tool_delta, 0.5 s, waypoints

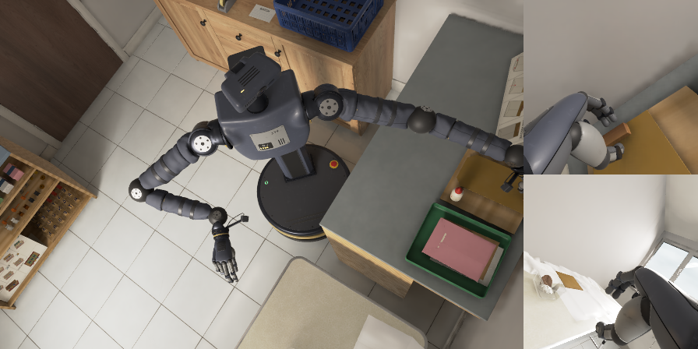R -503 1531 236, 12 71 -70, 12 -71 -70, 46, tips 15 16 124, 24 77 125, 6 78 125, -10 40 66, -21 39 60. L 550 1609 483, 0 100 -1, -84 0 55, 35, tips 15 -22 124, 24 -72 125, 6 -72 125, -10 -41 61, -21 -40 56. Base. Camera 2454, -23 90 37, 97 25 0

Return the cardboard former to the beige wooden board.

R500500499500500500499t500500499i500500500m500500499r500500500l500500500 L500543458506500500535t500518500i500483500m500483500r500500503l500500502
